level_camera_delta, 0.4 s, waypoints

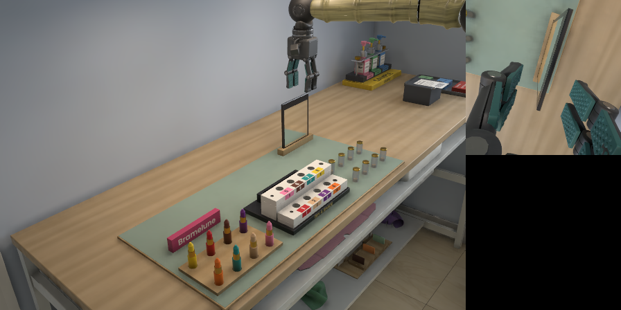R 198 438 1384, 0 100 0, -72 0 69, 58. Base. Camera 1519, -2 44 90, 100 5 0

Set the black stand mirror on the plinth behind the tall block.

R500507499500499500478 B500500500
